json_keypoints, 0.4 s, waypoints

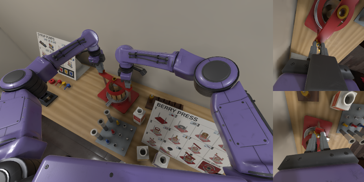R 524 96 220, 0 0 -100, -100 6 0, 16. L 632 292 220, -1 0 -100, -99 10 1, 15. Base. Head 6 54. Camera 123 7 724, 58 6 -81, 10 -100 0
{"right": {"points": [523.7, 95.0, 340.2, 541.9, 94.5, 220.3, 506.5, 96.6, 220.1]}, "left": {"points": [633.0, 292.9, 339.9, 614.2, 294.1, 220.1, 649.2, 290.6, 219.8]}, "base": [0.0, 0.0, 0.000], "head": [0.098, 0.948]}

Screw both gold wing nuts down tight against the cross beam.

{"right": {"points": [524.0, 95.2, 340.0, 547.6, 94.2, 220.1, 501.2, 97.1, 219.9]}, "left": {"points": [633.4, 293.7, 340.0, 609.2, 295.7, 220.2, 655.2, 290.8, 219.8]}, "base": [-0.2, 0.0, 0.000], "head": [0.093, 0.944]}
